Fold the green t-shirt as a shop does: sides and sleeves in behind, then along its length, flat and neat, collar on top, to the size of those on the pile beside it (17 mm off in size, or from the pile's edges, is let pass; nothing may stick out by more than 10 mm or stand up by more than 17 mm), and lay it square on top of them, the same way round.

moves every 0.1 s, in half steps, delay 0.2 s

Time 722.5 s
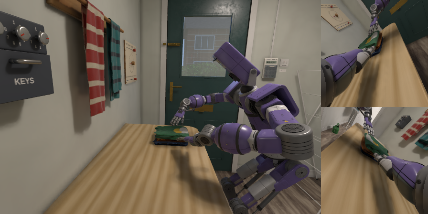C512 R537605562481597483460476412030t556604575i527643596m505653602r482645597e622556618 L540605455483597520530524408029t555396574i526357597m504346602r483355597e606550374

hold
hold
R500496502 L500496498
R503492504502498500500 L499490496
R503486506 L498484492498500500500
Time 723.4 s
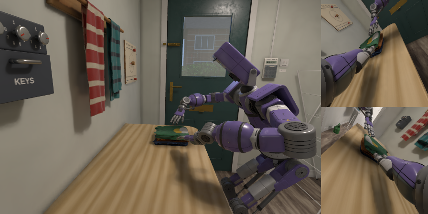C512 R538602564481597484460477411030t556604575i527643596m505653602r482645597e623554618 L540602453484597519529523407029t555396574i526357597m504346602r483355597e607548373

R507468517504498497500 L497468482495502497500
R505466517505498495500 L495466483495502497500
R503466518505498495500 L497466482495502497500
R503464518504498497500 L494464481495502497500
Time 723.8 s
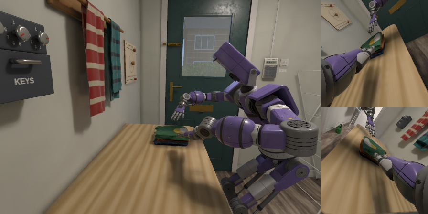C512 R539596568484598486460480410030t556604575i527643596m505653602r482645597e623552619 L539596450486598516529520406029t555396574i526357597m504346602r483355597e608546373

R505466517504498497500 L495466483495502497500
R505466517505498495500 L495466483495502497500
R505468515 L497466482495502497500
R503466516504500497500 L497466482495500497500
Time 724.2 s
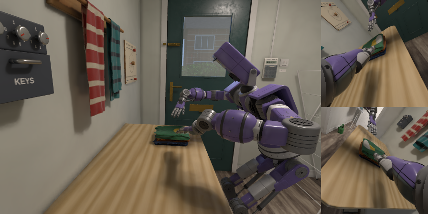C512 R540588572486598489461484409030t556604575i527643596m505653602r482645597e623550619 L538589446488598513528516405029t555396574i526357597m504346602r483355597e607545373

R505466517505498495500 L495466483495500497500
R505468517505498495500 L495468483495502495500
R505470515504498497500 L495470485
R503472514504500497500 L497472486495500497500
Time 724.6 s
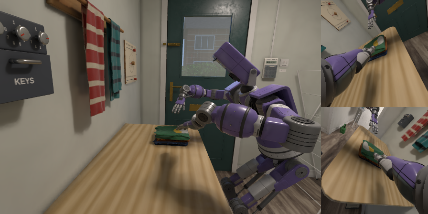C512 R541581575490599492462488408030t556604575i527643596m505653602r482645597e622548620 L538581442490599510527512405029t555396574i526357597m504346602r483355597e607544373

R504476511504500497500 L498476488
R502480510 L496480489498502498500
R502486508502498498500e496488501 L497484493498502498500
R501488506e496492501 L499488494e494492503
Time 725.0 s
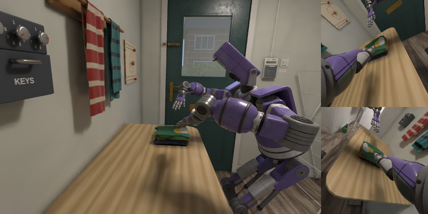C512 R542575578492599494462491408030t556604575i527643596m505653602r482645597e622547619 L537576439492599507527509404029t555396574i526357597m504346602r483355597e605543373

R501492506 L499492496
R502496502
R500498500
hold
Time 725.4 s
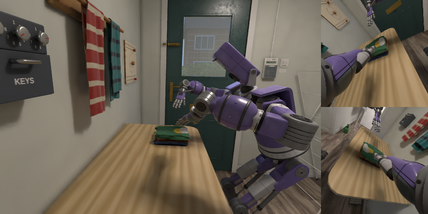C512 R542573580493600495463492407030t556604575i527643596m505653602r482645597e621546619 L536573437493600506526508404029t555396574i526357597m504346602r483355597e605542374

hold
hold
hold
hold
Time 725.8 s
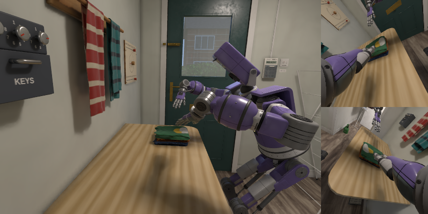C512 R542573580493600495463492407030t556604575i527643596m505653602r482645597e621546619 L536573437493600506526508404029t555396574i526357597m504346602r483355597e605542374

hold
hold
hold
hold
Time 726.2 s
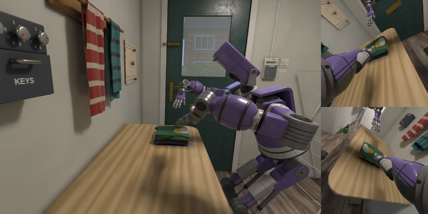C512 R542573580493600495463492407030t556604575i527643596m505653602r482645597e621546619 L536573437493600506526508404029t555396574i526357597m504346602r483355597e605542374

done
